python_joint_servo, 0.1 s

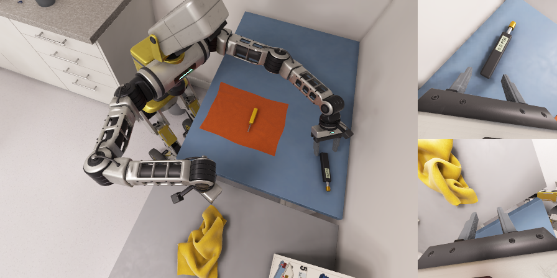R joints 111 51 -93 89 -77 104 -51, 467 -283 981, 0 0 -100, -100 0 0, 44. L joints 90 20 -79 40 83 -66 -20, 712 192 902, 48 -19 -86, -60 -79 -15, 66. Torso joints 290. Base. Camera 575 -407 1719, -27 34 -90, 74 67 3
right.servo_j([1.939, 0.896, -1.615, 1.548, -1.341, 1.816, -0.894])
right.gripper.move(0.044)
left.servo_j([1.569, 0.358, -1.371, 0.705, 1.444, -1.154, -0.355])
left.gripper.move(0.066)
torso.move(0.290)
base.move(0.000, 0.000, 0.000)

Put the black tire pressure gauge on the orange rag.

left.servo_j([1.546, 0.303, -1.365, 0.608, 1.440, -1.121, -0.394])
left.gripper.move(0.049)
